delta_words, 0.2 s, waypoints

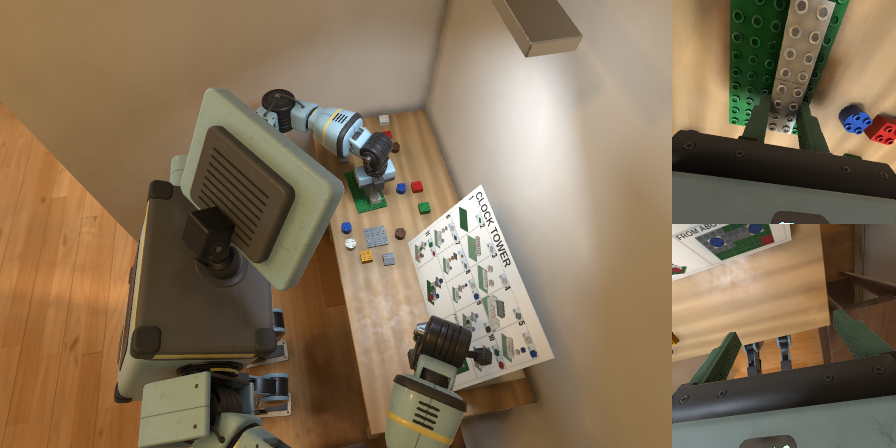R 162 912 175, 0 100 0, 13 0 -99, 110. L 88 1090 735, 2 100 0, 96 -2 27, 30. Base. Camera 1116, -2 87 50, 100 3 0

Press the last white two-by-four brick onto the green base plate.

R right 2 down 1 away 1 tipaway 0 L left 1 down 15 away 1 tipaway 0 close 30 B500500500
